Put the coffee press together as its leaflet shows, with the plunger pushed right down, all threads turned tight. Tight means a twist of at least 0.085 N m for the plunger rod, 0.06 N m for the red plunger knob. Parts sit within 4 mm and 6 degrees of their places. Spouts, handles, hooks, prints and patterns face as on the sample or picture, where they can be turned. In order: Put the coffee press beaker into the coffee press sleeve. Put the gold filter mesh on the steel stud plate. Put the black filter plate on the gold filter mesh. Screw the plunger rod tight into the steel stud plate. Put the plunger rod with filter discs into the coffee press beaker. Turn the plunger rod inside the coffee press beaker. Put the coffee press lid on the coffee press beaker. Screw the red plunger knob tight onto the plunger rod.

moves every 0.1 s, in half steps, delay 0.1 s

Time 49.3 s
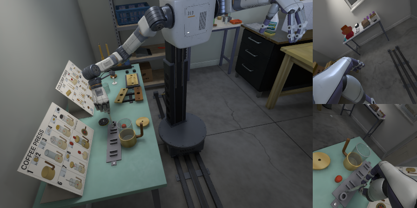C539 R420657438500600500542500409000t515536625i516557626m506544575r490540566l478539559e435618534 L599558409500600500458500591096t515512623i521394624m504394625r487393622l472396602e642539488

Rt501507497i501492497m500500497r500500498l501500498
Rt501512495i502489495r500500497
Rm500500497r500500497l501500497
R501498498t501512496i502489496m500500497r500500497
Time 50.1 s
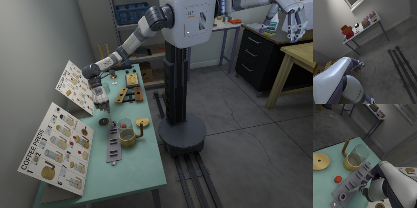C539 R420655438500600500542500409000t515537624i516556625m506544568r490540561l479539555e435617534 L599558409500600500458500591096t515512623i521394624m504394625r487393622l472396602e642539488

R494444506500494500500
R488444511500488500500m500500497r500501498l500501498
R480450516501482498500
R470468523501476498500m500501497r500501499l500501498
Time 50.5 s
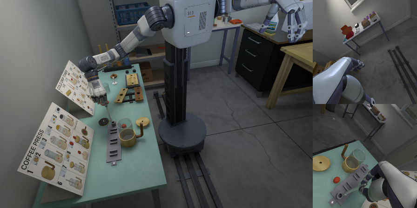C539 R419645439500600500547500412000t515537624i516555626m506544565r490540558l479541553e432614534 L599558409500600500458500591096t515512623i521394624m504394625r487393622l472396602e642539488

R462490528500470500500
R457510536500466500500r499501499l500501499
R454524537500462500500
R455528535500464500500
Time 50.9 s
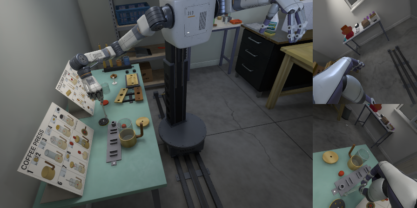C539 R411643445500600500564500423000t515537624i516555626m506545563r490541557l478542551e428610533 L599558409500600500458500591096t515512623i521394624m504394625r487393622l472396602e642539488

R460530531500468500500r500502499
R468524527502474501500
R477520521502480501500
R484512513502486501500
